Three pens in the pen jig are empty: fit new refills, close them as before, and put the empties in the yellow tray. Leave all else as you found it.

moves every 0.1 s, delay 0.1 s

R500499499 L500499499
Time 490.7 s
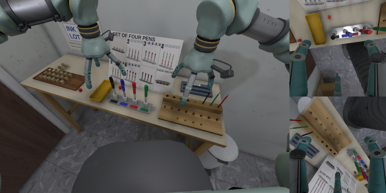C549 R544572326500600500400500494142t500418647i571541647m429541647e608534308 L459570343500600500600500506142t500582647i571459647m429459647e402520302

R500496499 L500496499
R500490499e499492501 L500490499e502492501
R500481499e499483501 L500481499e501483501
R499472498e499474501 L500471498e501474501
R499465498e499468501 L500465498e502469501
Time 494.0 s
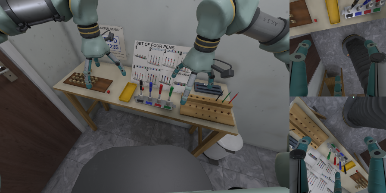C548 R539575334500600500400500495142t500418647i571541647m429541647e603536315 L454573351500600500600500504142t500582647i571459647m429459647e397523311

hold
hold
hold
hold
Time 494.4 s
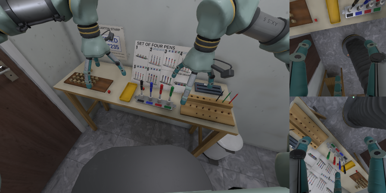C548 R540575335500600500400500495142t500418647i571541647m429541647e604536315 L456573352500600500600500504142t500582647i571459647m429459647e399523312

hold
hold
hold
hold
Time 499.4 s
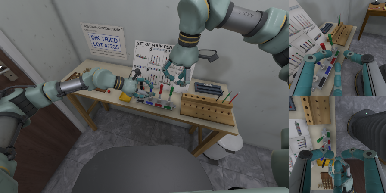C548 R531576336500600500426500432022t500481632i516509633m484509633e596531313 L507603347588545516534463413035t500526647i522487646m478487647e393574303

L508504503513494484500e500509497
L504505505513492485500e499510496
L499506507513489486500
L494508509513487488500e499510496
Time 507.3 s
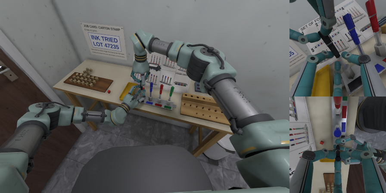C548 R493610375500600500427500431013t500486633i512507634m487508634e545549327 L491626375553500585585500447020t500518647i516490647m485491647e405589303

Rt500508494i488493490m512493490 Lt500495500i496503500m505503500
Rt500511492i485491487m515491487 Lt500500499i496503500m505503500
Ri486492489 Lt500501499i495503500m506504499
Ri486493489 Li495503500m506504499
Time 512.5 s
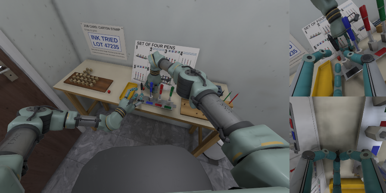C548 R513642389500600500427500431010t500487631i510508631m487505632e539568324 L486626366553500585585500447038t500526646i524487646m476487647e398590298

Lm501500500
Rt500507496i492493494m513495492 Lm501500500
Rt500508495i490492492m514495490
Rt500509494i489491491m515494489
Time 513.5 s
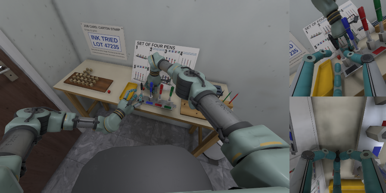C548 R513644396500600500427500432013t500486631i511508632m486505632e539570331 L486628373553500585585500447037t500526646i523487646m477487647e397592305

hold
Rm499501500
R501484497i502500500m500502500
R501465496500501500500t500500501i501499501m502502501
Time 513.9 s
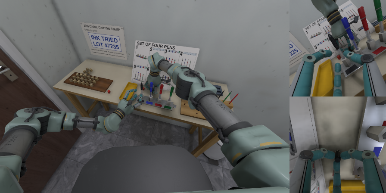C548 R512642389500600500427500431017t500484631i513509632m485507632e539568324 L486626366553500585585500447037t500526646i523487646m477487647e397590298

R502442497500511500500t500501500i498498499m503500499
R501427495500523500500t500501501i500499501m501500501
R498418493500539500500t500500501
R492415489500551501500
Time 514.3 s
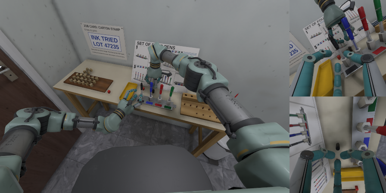C548 R512622389500600500416501446016t500484632i513508632m486508633e547556327 L486626366553500585585500447037t500526646i523487646m477487647e397590297

R479421481500559501500
R465431472500562501500
R454459465499563500500e486485498
R451490463499563500500e482507499
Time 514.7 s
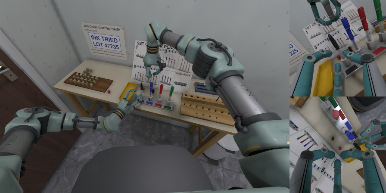C548 R504602389500600501400500509016t500484633i514508633m486508633e549546333 L486628372553500585585500447037t500526646i523487646m477487647e397592305

R460519470499554500500
R475536481500542500500
R490538491500527500500
R497534495
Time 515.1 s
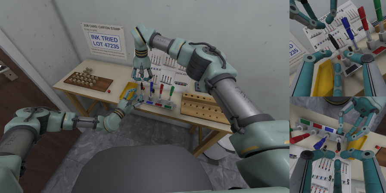C548 R493607375501600500417500555016t500484633i514508633m486508633e545551327 L486626366553500585585500447037t500526646i523487646m477487647e397589298

R500524497
Rt500503500i498499500m503499500
Rt500505500i496498500m505498500
Rt500505500i495498500m505498500
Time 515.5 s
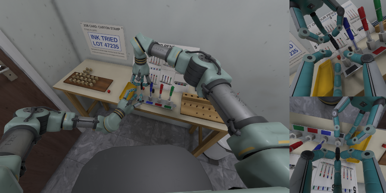C548 R493614375500600500420500560012t500487633i512507633m488507633e545555327 L486625366553500585585500447037t500526646i523487646m477487647e397589298

Rt500505500i495498500m505497500
Rt500502498i497498497m503498497
Rt500508493i489493490m512493489
Rt500514488i481489482m519488481
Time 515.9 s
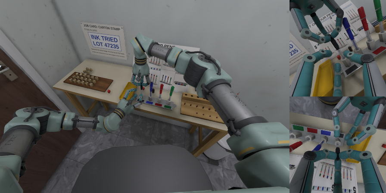C548 R493614375500600500420500560007t500489632i510506632m490506632e545555327 L486626366553500585585500447037t500526646i523487646m477487647e397589298

Rt500516487i480488480m521487479
Ri480488481
hold
hold
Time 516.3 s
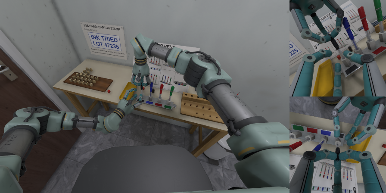C548 R493614375500600500420500560007t500489632i509506632m490506632e545555327 L486626366553500585585500447037t500526646i523487646m477487647e397589298

R501495498500496501500
R501492498500489500500
R501492499500468500500
R501494499500447500500
R501497499500430500500
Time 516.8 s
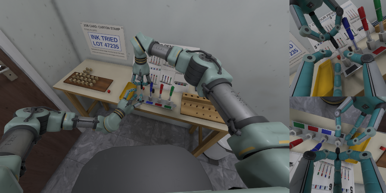C548 R493612375500600500410500544006t500489632i509506632m490506632e545553327 L486626366553500585585500447037t500526646i523487646m477487647e397589298

R501497498500422500500
R501497498500418500500
R501497498500417500500
R501498498500417500500
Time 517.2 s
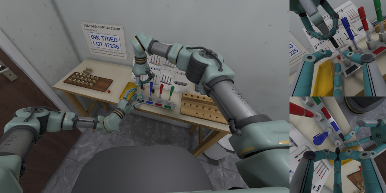C548 R493612375500600500407500464006t500489632i509506632m490505632e545550327 L486626366553500585585500447037t500526646i523487646m477487647e397589298

R501498498500417500500
R501498498500417500500
R501498498500417500500
R501498498500417500500
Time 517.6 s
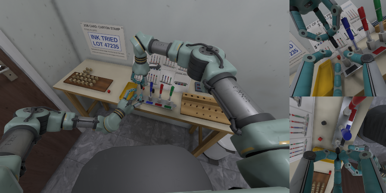C548 R493612375500600500470500405006t500489632i509506632m490505632e545547327 L486626366553500585585500447037t500526646i523487646m477487647e397589298

R501499498500417500500i481487481m522488479
R501499499500417500500
R501499498500417500500
R501499498500417500500
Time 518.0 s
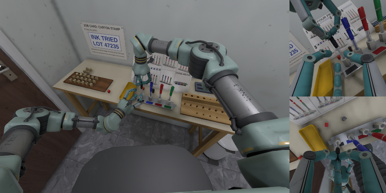C548 R493612375500600500555500417006t500489632i509506632m490505632e545545327 L486626366553500585585500447037t500526646i523487646m477487647e397589298

R501498498500417500500
R501499499500417500500
R501499499500417500500
R501499498500417500500
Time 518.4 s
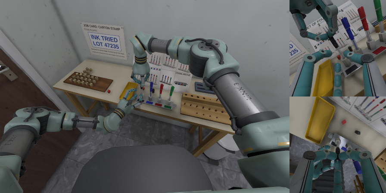C548 R493612375500600500600500491006t500489632i509506632m490505632e544543326 L486626366553500585585500447037t500526646i523487646m477487647e397589298

R501498498500417500500
R501499498500417500500
R501499498500419500500
R501502498500428500500
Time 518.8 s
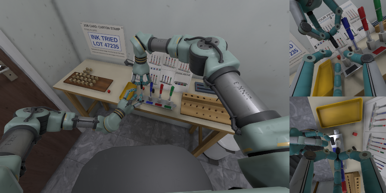C548 R493612375500600500569500572006t500489632i509506632m490505632e544541326 L486626366553500585585500447037t500526646i523487646m477487647e397589298

R501504498500441500500t500512490i485489487m517491485
R501504499500461500500t500504497i495496496m507496496
Rt500499500i501500500m499500500
Rt500498500i502501500m498501500
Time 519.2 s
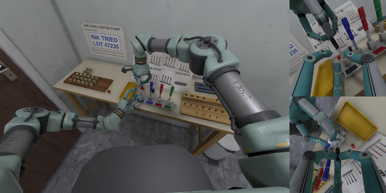C548 R493613375500600500516500599007t500489632i509506632m490505633e543541326 L486626366553500585585500447037t500526646i523487646m477487647e397589298

R501500498t500497500i502502500m497502500
hold
R502498498500502500500m499501500
R502493498500514500500i501500500e499502500
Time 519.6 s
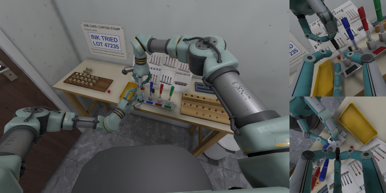C548 R493614375500600500511500599013t500486632i511508632m487507633e543541326 L486626366553500585585500447037t500526646i523487646m477487647e397589298

R502488498500529500500
R501488498500549500500
R501492498501565500500
R501495498501575500500
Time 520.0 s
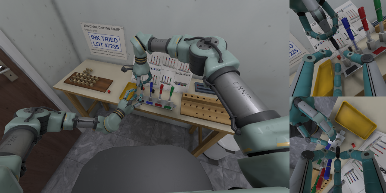C548 R493612375500600500543500590013t500485632i512507632m487507633e544541326 L486626366553500585585500447037t500526646i523487646m477487647e397590298

R501497499501580500500
R501498499500582501500
R501499499500583501500e498510501
R502499498500583501500
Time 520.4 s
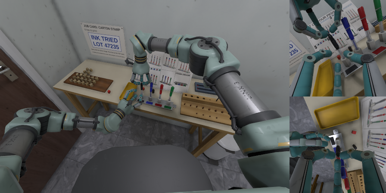C548 R493611375500600500596500527013t500485632i512507632m487507633e544542326 L486626366553500585585500447037t500526646i523487646m477487647e397590298

R501499498500583500500
R502499498500583500500
R501499498500583500500
R501498498500583500500
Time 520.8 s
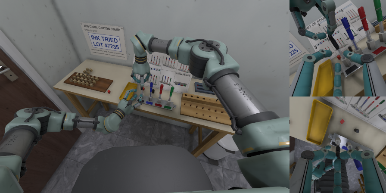C549 R494617376500600500581500441013t500485632i512507632m487507633e545551328 L486632367553500585585500447037t500526646i523487646m477487647e398596300

R501498499500583500500
R501499498500583500500
R501499499500583500500e497513500
R501499498500583500500
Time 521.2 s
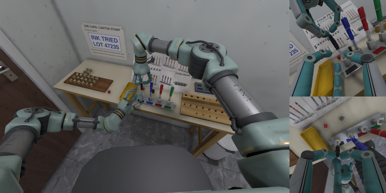C549 R494617376500600500505500400013t500485632i512507632m487507633e546552328 L487632367553500585585500447037t500526646i523487646m477487647e398596300

R501499498500583500500
R501499498500583500500
R501499498500583500500
R501498498500583500500
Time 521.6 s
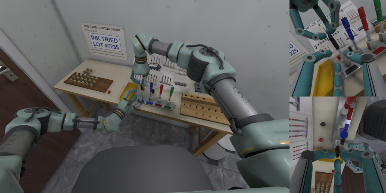C549 R494618376500600500425500434013t500485632i512507632m487507633e546556328 L487633367553500585585500447037t500526646i523487646m477487647e398596300

R501499498500583500500
R501499498500583500500
R501500499500580500500
R501504499500562500500
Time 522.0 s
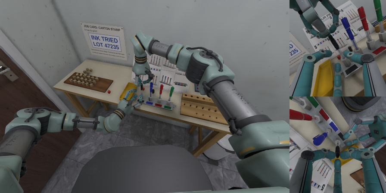C549 R494618376500600500401500517013t500485632i512507632m487507633e546558328 L487633367553500585585500447037t500526646i523487646m477487647e398596300

R501509499501541500500
R501509498501521500500
hold
hold
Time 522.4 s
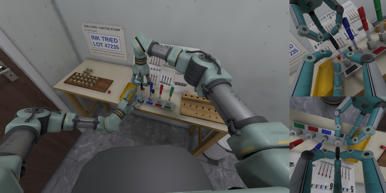C549 R494620376500600500419500559013t500485632i512507632m487507633e546561328 L487633367553500585585500447037t500526646i523487646m477487647e398596300

hold
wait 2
Rt500505501i496498501m505498500
hold
Rt500505500i496497500m505497500
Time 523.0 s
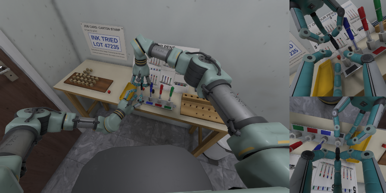C549 R494621376500600501420500560010t500488633i511507633m489507633e546562328 L487633367553500585585500447037t500526646i523487646m477487647e398596300

Rt500502498i497498497m503498497
Rt500506494i491494492m509494492
Rt500510491i486492487m514491487
R501497499500498500500t500511491i485491487m515491487
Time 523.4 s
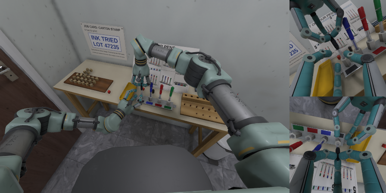C549 R494621376500600501420500560007t500489632i510506632m490506632e546562328 L486633367553500585585500447037t500526646i523487646m477487647e398596300

R501494498500495500500t500510492
R501493498500480500500t500510493
R501493498500457500500
R501496498500437500500
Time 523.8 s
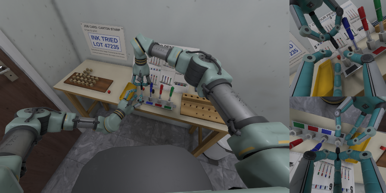C549 R494619376500600500411500545007t500489632i510506632m490506632e546560328 L487633367553500585585500447037t500526646i523487646m477487647e398596300

R501497499500424500500
R501498499500420500500
R501498499500418500500
R501498498500417500500
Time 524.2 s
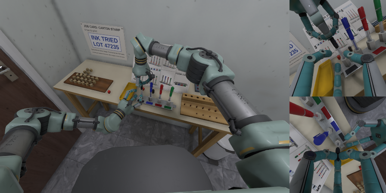C549 R494619376500600500406500465007t500489632i510506632m490506632e546557328 L487633367553500585585500447037t500526646i523487646m477487647e398596300

R501498498500417500500
R501498498500417500500e495497500
R501498498500417500500
R501498498500417500500
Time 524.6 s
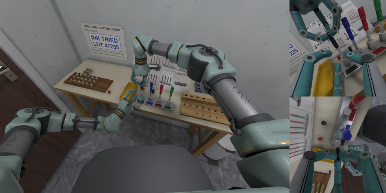C549 R494619376500600500469500405007t500489632i510506632m490506632e546555328 L487633367553500585585500447037t500526646i523487646m477487647e398596300

R501498498501417500500
R501498498501417500500
R501498498500417500500
R501498499500417500500
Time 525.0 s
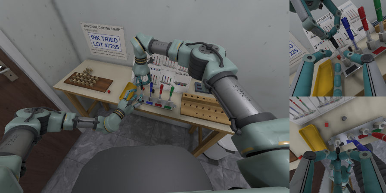C548 R493613375500600500555500417006t500489632i510506632m490506632e545546327 L486626366553500585585500447037t500526646i523487646m477487647e397590298

R501498499500417500500
R501498499500417500500
R501499498500417500500
R501499498500417500500
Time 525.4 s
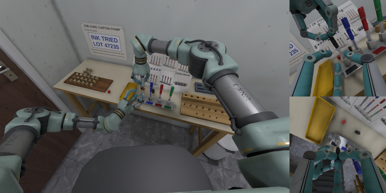C548 R493613375500600500600500491007t500489632i510506632m490506632e544544327 L486626366553500585585500447037t500526646i523487646m477487647e397590298

R501499498500417500500
R501499498500417500500
R501499498500417500500i484492487m516492487
R501500498500423500500
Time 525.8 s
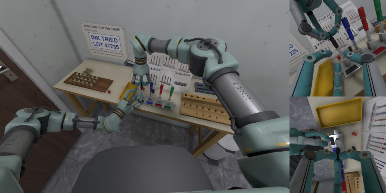C548 R493613375500600500569500572007t500490632i510506632m490506632e544542326 L486626366553500585585500447037t500526646i523487646m477487647e397590298

R502502498500434500500
R502504499500451500500t500505497i491496494m508496494
R501503499500471500500t500499500i499500500m501500500
Rt500498500i501501500m499501500
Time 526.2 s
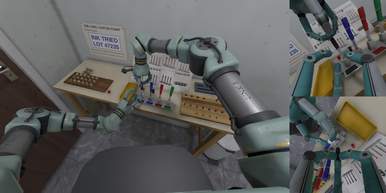C548 R493614375500600500516500599007t500489632i510506632m490506633e544542326 L486626366553500585585500447037t500526646i523487646m477487647e397590298

Rt500497500i503501500m498501500
R501499498
Rm499501500
R501496498500507500500
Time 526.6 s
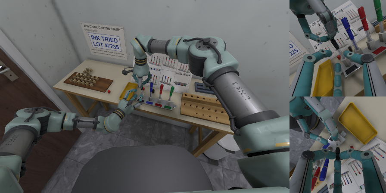C548 R493614375500600500512500599012t500486632i512507632m488507633e543542326 L486626366553500585585500447037t500526646i523487646m477487647e397590298

R501490498500520500500t500499500
R501488498500539500500
R501490498500557500500e499502499
R502494498500571501500e501507501
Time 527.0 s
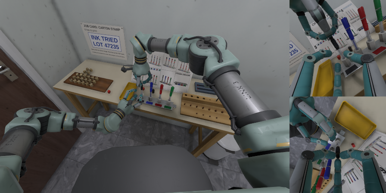C548 R493612375500600500543500590013t500485632i513507632m488507633e543541326 L486626366553500585585500447037t500526646i523487646m477487647e397590298

R502497499500578501500
R502499499500582500500
R501499499500583500500
R501499498500583500500
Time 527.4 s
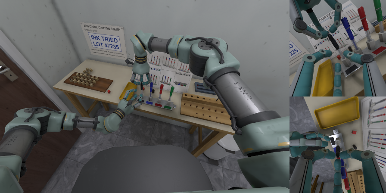C548 R493611375500600500596500527013t500485632i513507632m488507633e544543326 L486626366553500585585500447037t500526646i523487646m477487647e397590298

R501499498501583500500
R501499498500583500500
R501498498500583500500
R501498498500583500500
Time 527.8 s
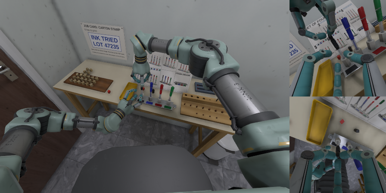C548 R493611375500600500581500441013t500485632i513507632m488507633e545544327 L486626366553500585585500447037t500526646i523487646m477487647e397590298

R501498498500583500500
R501499498500583500500
R501499498500583500500e498511500
R501499498500583500500
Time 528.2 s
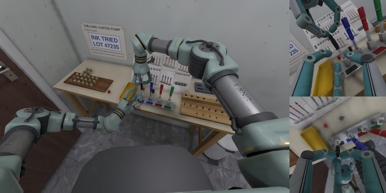C548 R493611375500600500505500400013t500485632i513507632m488507633e545546327 L486626366553500585585500447037t500526646i523487646m477487647e397590298

R501499499500583500500
R501499499500583500500
R501499498500583500500
R501499498500583500500
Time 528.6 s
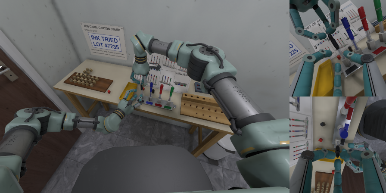C549 R494617376500600500425500434013t500485632i513507632m488507633e546555328 L486632367553500585585500447037t500526646i523487646m477487647e398596300

R501498498501583500500
R501498498500583500500
R501499498500583500500e496513499
R501502498500572500500
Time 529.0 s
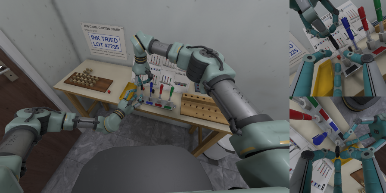C549 R494617376500600500402500517013t500485632i513507632m488507633e546557328 L487632367553500585585500447037t500526646i523487646m477487647e398596300

R501507499500552500500
R501509499500530500500
hold
R501503498
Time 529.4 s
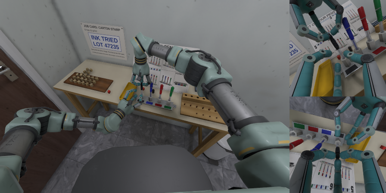C549 R494620376500600500419500559013t500485632i513507632m488507633e545561328 L487632367553500585585500447037t500526646i523487646m477487647e398596300

hold
hold
hold
Rt500504501i496498500m504498500
Rm504497500
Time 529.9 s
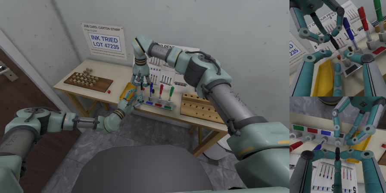C549 R494620376500600500420500560013t500485632i513507632m488507633e546561328 L487632367553500585585500447037t500526646i523487646m477487647e398596300

Rt500505500i496498500m505497500
Rt500502498i497498498m503498497
Rt500506495i491495493m509494492
Rt500510491i486492487m514491486
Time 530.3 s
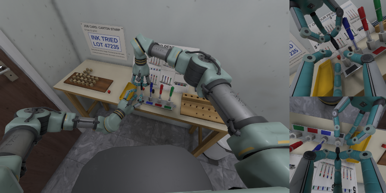C549 R494620376500600500420500560007t500489632i510506633m490506633e546561328 L486632367553500585585500447037t500526646i523487646m477487647e398596300

Rt500511492i485491487m515491487
R501496498501497500500i486492488
R501494498501489500500
R501493499500468500500
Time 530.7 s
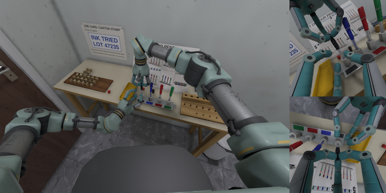C549 R494620376500600500418500557007t500489632i510506632m491506632e546561328 L487632367553500585585500447037t500526646i523487646m477487647e398596300

R501494499500446500500
R501496499500430500500
R501497498500422500500
R501498498500419500500
